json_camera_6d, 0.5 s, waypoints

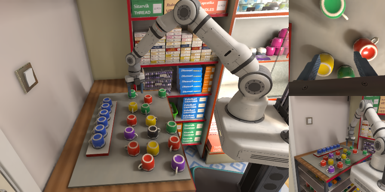R -53 -21 1061, 4 85 53, 93 -23 30, 68. Base. Camera 1441, -4 -85 -53
{"arm": {"position": [-0.053, -0.021, 1.061], "rotation": [-0.375, -0.478, 0.794, 0.926, -0.229, 0.300], "gripper": 0.068}, "base": [0.000, 0.000, 0.000]}

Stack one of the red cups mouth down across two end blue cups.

{"arm": {"position": [0.021, -0.019, 1.083], "rotation": [-0.243, -0.502, 0.830, 0.969, -0.163, 0.185], "gripper": 0.068}, "base": [0.000, 0.000, 0.000]}
